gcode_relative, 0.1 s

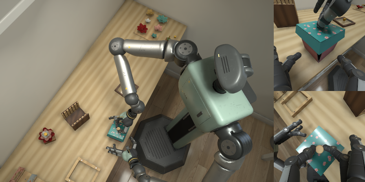R 448 -102 119, 51 15 -85, 6 -99 -14, 15, tips 0 -17 144, 23 82 144, 0 16 146, -23 84 143. L 444 -23 59, 3 -86 -50, -100 -4 0, 95, tips 0 57 145, 23 -103 129, 0 -55 147, -23 -99 133. Base. Camera 628 201 1494, -25 -33 -91, -92 38 12

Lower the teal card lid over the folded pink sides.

T1 G91 G1 X0.0 Y0.0 Z0.0 A0.0 B0.0 C0.0 S0.1
T2 G91 G1 X-0.3 Y7.9 Z-0.3 A0.0 B0.0 C0.0 S94.6
